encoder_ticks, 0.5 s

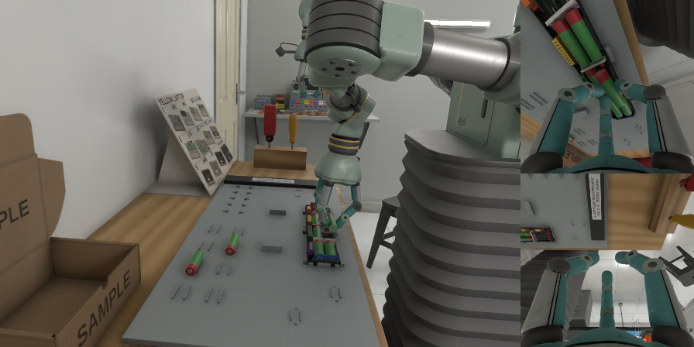R joints 132 63 -114 103 -112 124 -65, 426 -386 290, 0 0 -100, -49 -87 0, 28, tips 0 -22 147, 20 11 147, -19 11 147. L joints 102 16 -116 125 -122 80 -90, 374 41 58, 10 1 -99, -99 -5 -10, 13, tips 0 21 147, 8 -8 143, -7 -8 143. Torso joints 389. Base. Camera 450 828 376, 9 -96 -27, -99 -10 3
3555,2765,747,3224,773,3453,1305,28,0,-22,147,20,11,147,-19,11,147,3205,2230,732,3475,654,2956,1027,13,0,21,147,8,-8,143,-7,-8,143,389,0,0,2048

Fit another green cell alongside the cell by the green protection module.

3554,2765,747,3224,773,3453,1305,28,0,-22,147,19,11,146,-20,11,147,3205,2220,729,3476,652,2951,1011,0,0,10,142,6,-3,141,-7,-3,141,389,0,0,2048
